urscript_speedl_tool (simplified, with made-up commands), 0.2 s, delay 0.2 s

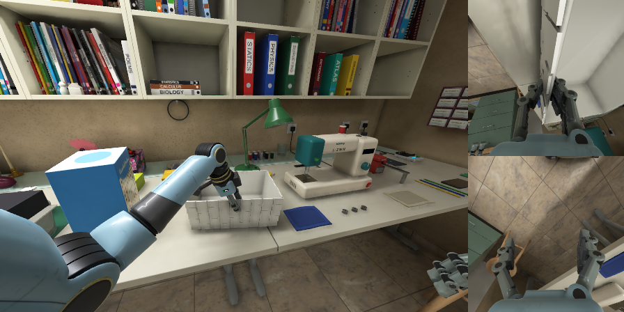R 436 331 156, -1 100 -1, -85 0 52, 104. L 13 359 447, 33 92 20, -9 -18 98, 5. Head 32 21. Camera 454, 0 35 94, 100 0 0

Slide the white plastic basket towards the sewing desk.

right: speedl(in_tool([0.000, 0.000, 0.000, 0.00, 0.00, 0.00]), a=5)
right: rq_move(0)
left: speedl(in_tool([-0.005, 0.127, 0.023, 0.20, -0.10, 0.61]), a=5)
left: rq_move(254)
set_head([0.00, 0.00])
